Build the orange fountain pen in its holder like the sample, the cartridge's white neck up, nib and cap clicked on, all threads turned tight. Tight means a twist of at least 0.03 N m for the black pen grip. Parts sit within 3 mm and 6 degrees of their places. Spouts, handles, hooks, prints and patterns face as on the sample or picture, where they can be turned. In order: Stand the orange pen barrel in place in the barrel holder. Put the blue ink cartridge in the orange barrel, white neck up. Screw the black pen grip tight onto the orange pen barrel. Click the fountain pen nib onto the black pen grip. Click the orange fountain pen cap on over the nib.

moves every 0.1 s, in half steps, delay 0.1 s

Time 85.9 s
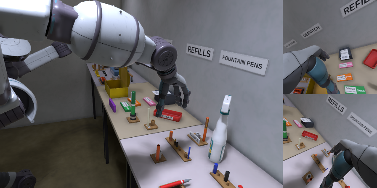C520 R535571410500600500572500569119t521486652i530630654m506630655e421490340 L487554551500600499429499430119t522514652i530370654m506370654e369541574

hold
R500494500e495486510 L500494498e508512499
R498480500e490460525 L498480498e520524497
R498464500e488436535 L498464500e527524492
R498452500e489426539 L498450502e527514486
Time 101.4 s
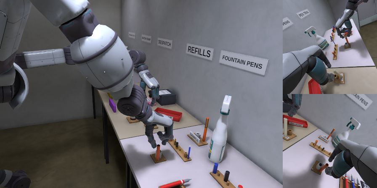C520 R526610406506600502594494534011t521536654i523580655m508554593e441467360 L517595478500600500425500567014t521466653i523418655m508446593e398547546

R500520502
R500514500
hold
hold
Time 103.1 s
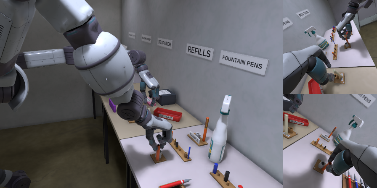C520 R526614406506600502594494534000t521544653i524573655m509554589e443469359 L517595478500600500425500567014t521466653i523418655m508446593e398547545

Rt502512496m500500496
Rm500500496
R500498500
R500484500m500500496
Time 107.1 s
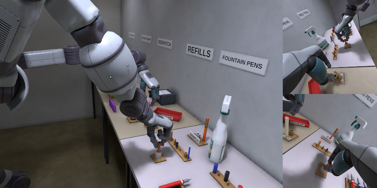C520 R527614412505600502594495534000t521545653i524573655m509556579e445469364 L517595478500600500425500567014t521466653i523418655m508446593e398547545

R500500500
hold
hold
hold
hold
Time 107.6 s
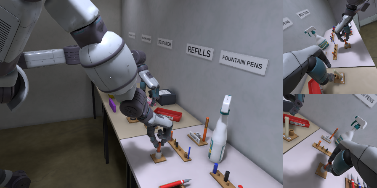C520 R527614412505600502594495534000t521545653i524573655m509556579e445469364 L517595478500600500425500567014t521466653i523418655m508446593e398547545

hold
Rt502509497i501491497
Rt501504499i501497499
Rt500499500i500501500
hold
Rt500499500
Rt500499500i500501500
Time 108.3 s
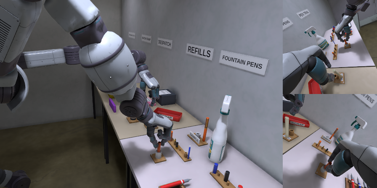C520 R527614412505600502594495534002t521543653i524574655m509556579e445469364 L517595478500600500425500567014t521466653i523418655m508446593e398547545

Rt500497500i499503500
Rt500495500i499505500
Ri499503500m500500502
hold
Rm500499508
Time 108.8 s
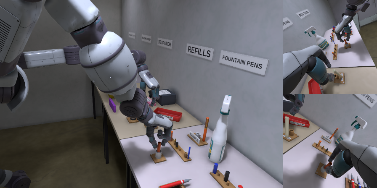C520 R527614412505600502594495534008t521538653i523579655m509556580e445469364 L517595478500600500425500567014t521466653i523418655m508446593e398547545

Rm500499505
R500498500m500499509
R500486500m500500507
R500468500m500500506
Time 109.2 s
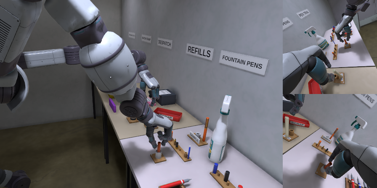C520 R527614412505600502594495534008t521538653i523579655m509554588e445468364 L517595478500600500425500567014t521466653i523418655m508446593e398547545

R502448500
R510440499500500498500
R542460495m500500501
R577492491500500498500
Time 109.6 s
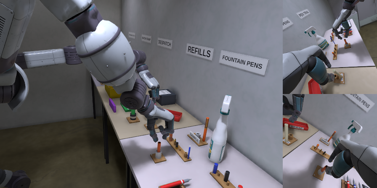C520 R529603411506600502594494534008t521538653i523579655m509554592e439463366 L517595478500600500425500567014t521466653i523418655m508446593e398547545

R597516490
R601522491502500498500
R587522492502500496500
R571520491
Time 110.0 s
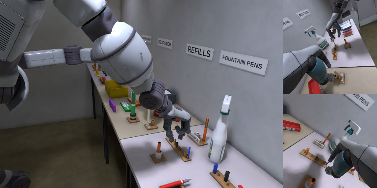C520 R549606409506600503594493534008t521538653i523579655m509554593e451472367 L517596478500600500425500567014t521466653i523418655m508446593e398547546

R555518494500500496500
R542516497
R524510500
R508504499
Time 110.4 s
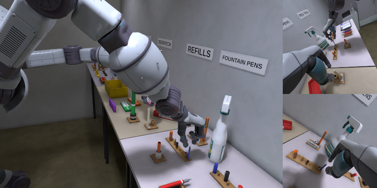C520 R560610408507600503594492534008t521538653i523579655m509554593e456478367 L517595478500600500425500567014t521466653i523418655m508446593e398547546

hold
hold
hold
hold
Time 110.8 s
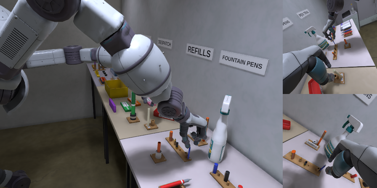C520 R560610408508600503594491534008t521538653i523579655m509554593e456479367 L517595478500600500425500567014t521466653i523418655m508446593e398547545

hold
R498512506
R495520512
R495524510
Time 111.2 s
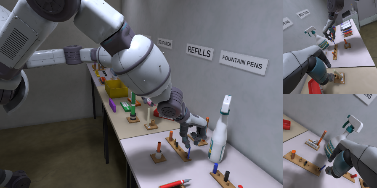C520 R560611409508600503594491534008t521538653i523579655m509554593e458480367 L517595478500600500425500567014t521466653i523418655m508446593e398547545

R500520506
R500512502
hold
hold
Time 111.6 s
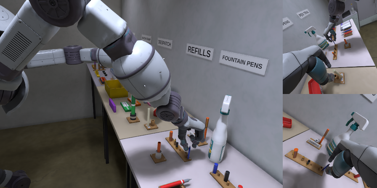C520 R560615410508600503594491534008t521538653i523579655m509554593e459481367 L517595478500600500425500567014t521466653i523418655m508446593e398547545

hold
Rt500503500i500496500
Rt501505500i501495500
Ri501495500
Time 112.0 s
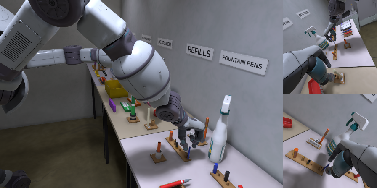C520 R560615410508600503594491534006t521539653i523577655m509554593e459481367 L517595478500600500425500567014t521466653i523418655m508446593e398547545

Rt500504500i501495500
Rt500504500i501495500
Rt500504500i501495500
Rt500504500i500495500
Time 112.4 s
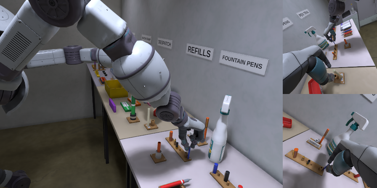C520 R560615410508600503594491534000t522544653i525570655m509554593e459481367 L517595478500600500425500567014t521466653i523418655m508446593e398547545

Rt500504500i500495500
Rt500502499i500497499
Rt500505498i501494497m500500497
Rt501509497i502492496m500499496
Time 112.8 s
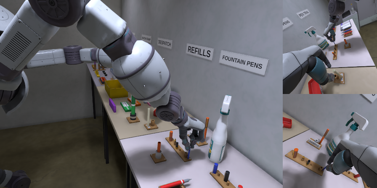C520 R560615410508600503594491534000t521546653i525568655m509554593e459481367 L517595478500600500425500567014t521466653i523418655m508446593e398547545

hold
Rt501509497i501492497m500500496
Rm500500496
Rm500500496
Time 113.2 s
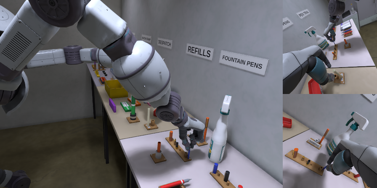C520 R560615410508600503594491534000t521547653i525567654m509554588e459481367 L517595478500600500425500567014t521466653i523418655m508446593e398547545

Rm500500496
hold
R500492500t502509498m500500496
R500476500
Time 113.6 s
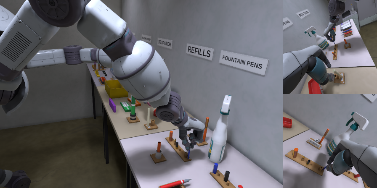C520 R560615410508600503594491534000t521547653i525567654m509554583e459481367 L517595478500600500425500567014t521466653i523418655m508446593e398547545

R496458500
R486444501m500501498
R464438504
R440440504
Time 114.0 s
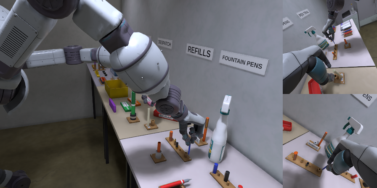C520 R558605410508600503594491534000t521547653i525567654m509554580e452473369 L517595478500600500425500567014t521466653i523418655m508446593e398547545

R424446503m500501499
R418450502498500502500
R424462503
R437482506
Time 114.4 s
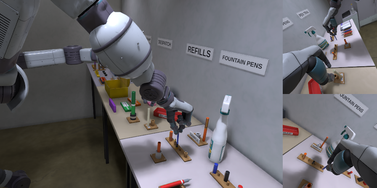C520 R541593411509600503594491534000t521547653i525567654m509555579e437460369 L517595478500600500425500567014t521466653i523418655m508446593e398547545

R448498504500500504500e469486482
R454504501
R456506501
R470502502
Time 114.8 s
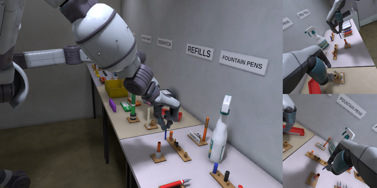C520 R530593411507600502594492534000t521547653i525567654m509555579e431458364 L517596478500600500425500567014t521466653i523418655m508446593e398547545

hold
hold
hold
hold
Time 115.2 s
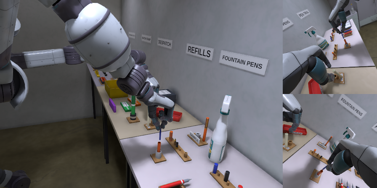C520 R527593412507600502594493534000t521547653i525567654m509555579e431458364 L517595478500600500425500567014t521466653i523418655m508446593e398547546

R500500498
hold
hold
R500508498498500502500
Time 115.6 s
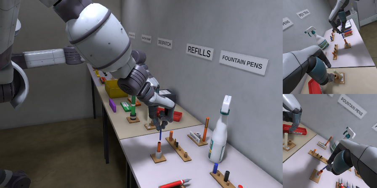C520 R527593412507600502594493534000t521547653i525567654m509555579e431458364 L517595478500600500425500567014t521466653i523418655m508446593e398547545

R498516496
R498524498498500502500
R498530498
R500532498
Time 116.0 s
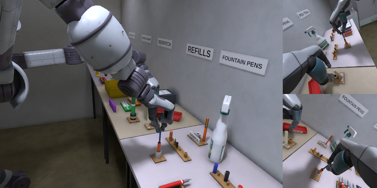C520 R527597411506600501594494534000t521547653i525567654m509555579e434460364 L517595478500600500425500567014t521466653i523418655m508446593e398547545

R500532500
R500530500
R500530500
R500530500
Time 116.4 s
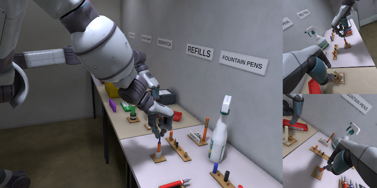C520 R527603411505600501594495534000t521547653i525567654m509555579e438465359 L517595478500600500425500567014t521466653i523418655m508446593e398547546

R500528500t503509497i501493498
R500524500
R500516500
R500508500
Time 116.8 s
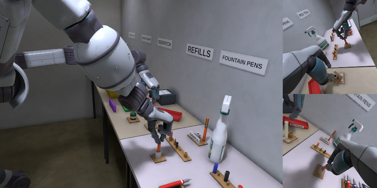C520 R527609411505600501594495534000t522548653i525568655m509555579e441470356 L517595478500600500425500567014t521466653i523418655m508446593e398547545

hold
hold
Rt501504499i501495499
Rt499500500i500499500
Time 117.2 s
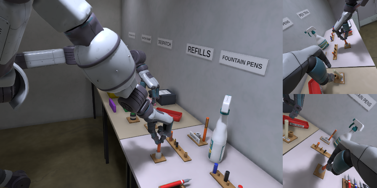C520 R527610411505600501594495534000t522548653i525568655m509555579e441470356 L517595478500600500425500567014t521466653i523418655m508446593e398547545

Rt500499500i500501500
hold
Rt501499500i500501500
Ri500501500
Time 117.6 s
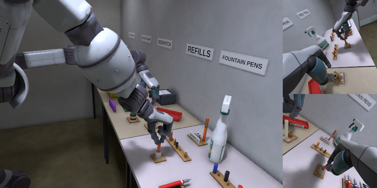C520 R527610411505600501594495534000t521546653i524570655m509555579e441470356 L517595478500600500425500567014t521466653i523418655m508446593e398547545

Rt500495500i499506500m500500501
Rt500490500i499511499m500500502
Ri499511499m500499509
Rt500495500i499505500m500499506
